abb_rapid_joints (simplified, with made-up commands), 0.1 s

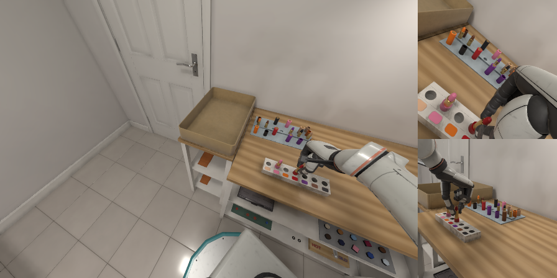R joints -14 -17 133 9 31 -33, 487 161 82, 3 1 -100, 89 45 3, 1, tips 22 51 176, 23 82 178, 9 64 89, -14 61 79, -31 60 72. Torso joints 347. Base. Camera -5 213 611, 46 48 -75, 72 -70 0
MoveAbsJ [-14.4,-16.7,133.2,9.1,30.7,-33.1], v10, fine, tool0;
g_MoveTo 0.9;
Set_thumb [21.7,50.7,176.4];
Set_index [23.1,81.8,178.0];
Set_middle [9.4,64.0,89.2];
Set_ring [-14.4,60.6,79.2];
Set_little [-31.4,59.8,72.1];
Set_torso [347.3];
Set_base [0.0,0.0,0.0];

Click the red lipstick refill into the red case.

MoveAbsJ [-14.5,-16.4,133.5,9.5,30.0,-33.1], v20, fine, tool0;
g_MoveTo 0.0;
Set_thumb [24.7,70.6,169.4];
Set_index [26.1,62.8,171.0];
Set_middle [9.4,63.9,89.0];
Set_ring [-14.6,61.0,78.8];
Set_little [-30.9,59.7,72.1];
Set_base [0.0,-0.1,0.0];
